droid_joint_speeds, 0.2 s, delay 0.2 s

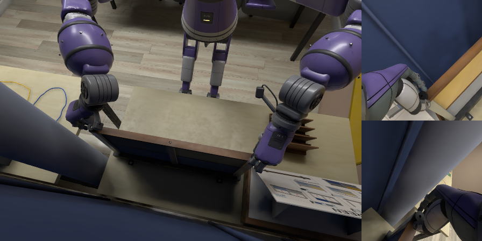R joints 130 30 -120 70 79 -94 117, 607 -294 1066, 0 0 -100, 15 -99 0, 20, tips 18 29 124, 21 66 126, 5 61 125, -10 43 56. L joints 133 49 -118 90 85 -47 34, 610 227 1065, -1 0 -100, -98 21 1, 19, tips 18 -30 124, 25 -63 125, 4 -65 125, -10 -43 56. Torso joints 470. Base. Camera 799 63 1657, -40 -12 -91, -20 98 -4

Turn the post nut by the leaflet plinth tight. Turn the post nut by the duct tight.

[0.07, 0.61, 0.09, 0.54, -0.32, 0.92, -1.40, 0.67, -0.008, -0.002, 0.000, 0.008, 0.004, 0.000, 0.005, 0.022, 0.001, 0.000, -0.001, 0.023, -0.02, -0.39, 0.01, -0.11, -0.22, -0.88, 1.56, 0.68, -0.006, 0.007, 0.000, -0.003, -0.026, 0.000, 0.005, -0.003, 0.000, 0.000, 0.011, 0.029, -0.001, 0.000, 0.000, 0.00]
